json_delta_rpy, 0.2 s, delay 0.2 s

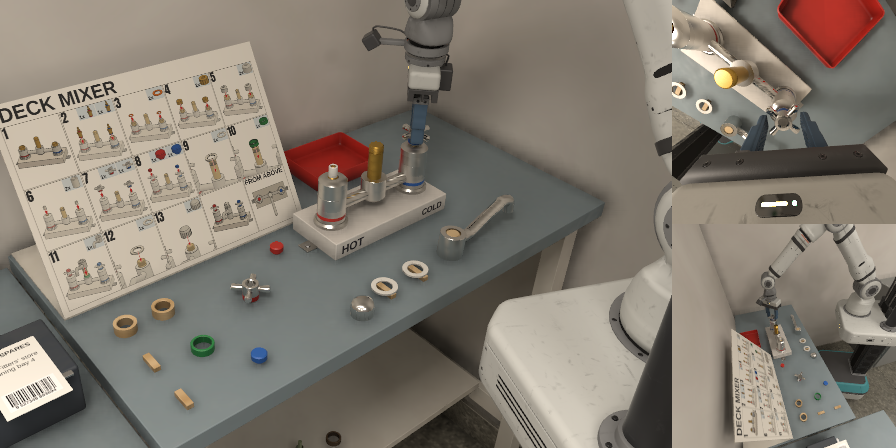R 586 123 144, 0 0 -100, 93 -37 -1, 46. Camera -453 610 725, 78 -27 -57, -29 -95 4

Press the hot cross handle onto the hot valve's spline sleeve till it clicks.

{"arm": {"position": {"x": -1.5, "y": 0.0, "z": 6.5}, "rotation": {"roll": 0.0, "pitch": 0.0, "yaw": -0.5}}}
